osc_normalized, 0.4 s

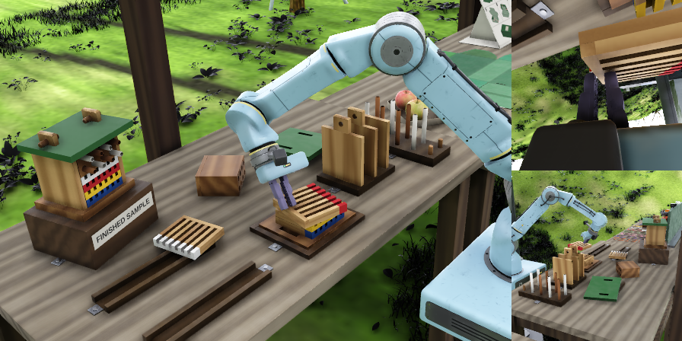R 436 325 126, -57 14 -81, -23 -97 0, 9. Base. Camera -295 1087 771, 64 -60 -47, -71 -70 -8

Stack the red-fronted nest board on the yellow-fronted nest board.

[0.035, -0.153, -0.016, -0.015, -0.006, -0.473, 0.99, 0.000, 0.000, 0.000]
